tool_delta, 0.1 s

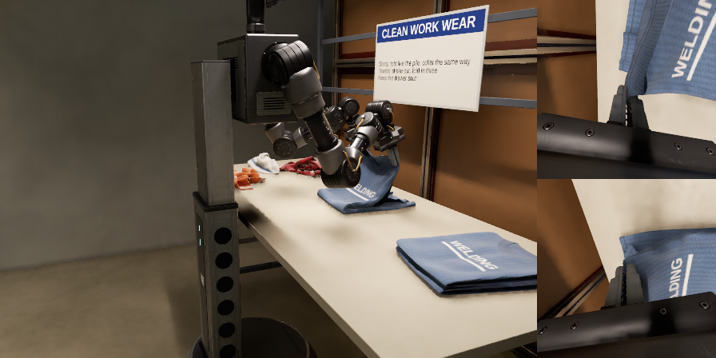R 468 334 1563, 37 92 14, -86 40 -33, 4. L 406 335 1786, 38 92 8, -90 39 -19, 4. Base. Camera 1340, 0 24 97, 100 1 0

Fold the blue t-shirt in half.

R500498500499500500496 L500498500500500500499 B500500500
